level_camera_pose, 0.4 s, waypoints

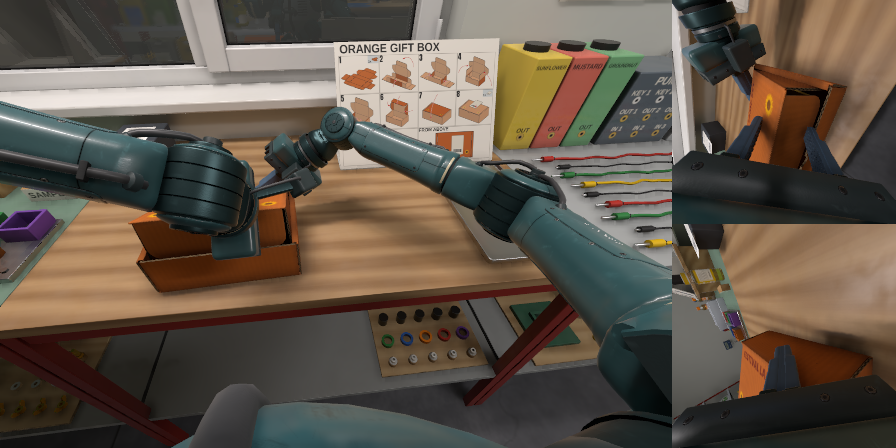R -157 343 464, -80 58 -12, 58 81 9, 0. L -132 294 325, -11 75 65, 12 66 -74, 59. Base. Camera 1209, 0 68 74, 100 0 0
R461586366420558488558581509000 L467573331489575565512566426059 B500500500

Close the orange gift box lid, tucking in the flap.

L467576329492589545514545412057
